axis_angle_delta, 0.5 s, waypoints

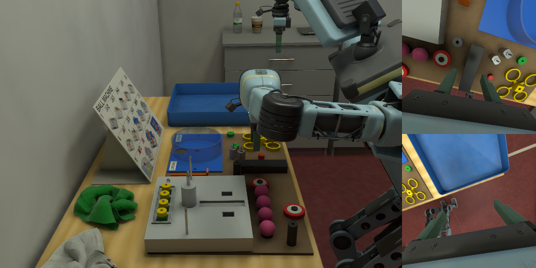R 379 -487 295, 0 0 -100, 0 -100 0, 110. L 447 67 116, 1 0 -100, 16 -99 0, 55. Base. Camera 408 1302 728, 15 -89 -42, -99 -16 -3

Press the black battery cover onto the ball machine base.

right position: 0.1 0.0 -0.1
left position: -2.0 -1.2 -2.5; rotation: 0.00 0.14 -0.99 2.9
base: 0.0 0.0 0.0
